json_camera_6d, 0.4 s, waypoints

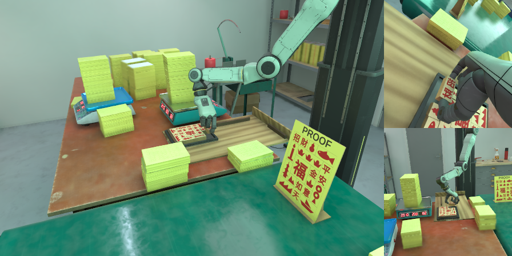R 81 -1 1343, 0 82 57, 31 54 -78, 34, tips 20 20 136, 20 93 138, 8 54 76, -13 52 67. Base. Camera 1439, -4 -90 -44
{"arm": {"position": [0.081, -0.001, 1.343], "rotation": [0.952, -0.175, 0.250, 0.305, 0.544, -0.782], "gripper": 0.034, "thumb": [0.020, 0.020, 0.136], "index": [0.020, 0.093, 0.138], "middle": [0.008, 0.054, 0.076], "ring": [-0.013, 0.052, 0.067]}, "base": [0.000, 0.000, 0.000]}

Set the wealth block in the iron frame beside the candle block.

{"arm": {"position": [0.076, 0.001, 1.339], "rotation": [0.943, -0.175, 0.282, 0.331, 0.538, -0.775], "gripper": 0.019, "thumb": [0.022, 0.034, 0.133], "index": [0.022, 0.079, 0.134], "middle": [0.008, 0.054, 0.076], "ring": [-0.013, 0.052, 0.067]}, "base": [0.000, 0.000, 0.000]}
